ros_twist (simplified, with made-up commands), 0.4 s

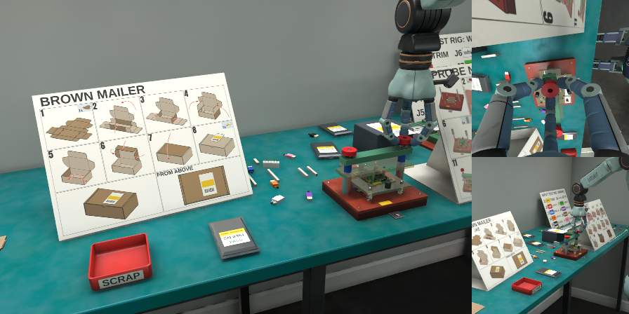R 380 -62 134, 0 0 -100, -80 59 0, 26, tips 0 -22 147, 18 9 147, -18 11 146. Base. Camera -232 486 424, 89 -24 -39, -28 -96 -5

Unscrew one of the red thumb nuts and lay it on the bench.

twist: {linear: {x: 0.000, y: -0.001, z: -0.001}, angular: {x: 0.00, y: 0.00, z: -1.64}}
gripper: {position: 0.031}
thumb: {thumb_x: 0.000, thumb_y: -0.004, thumb_z: 0.001}
index: {index_x: 0.007, index_y: 0.003, index_z: 0.000}
middle: {middle_x: -0.004, middle_y: 0.001, middle_z: 0.001}
cmd_vel: {linear: {x: 0.000, y: 0.000}, angular: {z: 0.000}}
